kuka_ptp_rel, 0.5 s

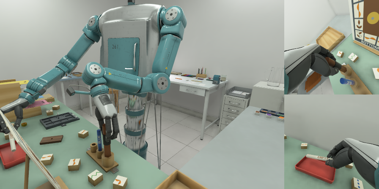R joints 25 35 -42 79 14 -24 70, 567 -236 91, 32 43 -85, 94 -28 21, 8, tips 15 35 125, 21 57 126, 4 59 125. L joints 23 -1 -33 90 -28 -114 93, 440 166 127, 0 0 -100, -30 -95 0, 23, tips 15 -27 125, 24 -65 126, 7 -66 125. Torso joints 436. Base. Camera 803 512 417, -83 -48 -28, -50 87 1

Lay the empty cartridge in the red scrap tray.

R: PTP_REL {A1 -0.04, A2 0.01, A3 0.04, A4 0.09, A5 -0.06, A6 -0.05, A7 0.02}
R: GRIP(0.0)
L: PTP_REL {A1 -1.87, A2 3.95, A3 -2.28, A4 5.49, A5 2.83, A6 3.90, A7 -7.09}
L: GRIP(4.8)
L: SET_thumb({thumb_x 1.8, thumb_y -17.0, thumb_z -4.5})
L: SET_index({index_x -1.4, index_y 8.7, index_z -2.6})
L: SET_middle({middle_x -1.0, middle_y 8.1, middle_z -2.5})
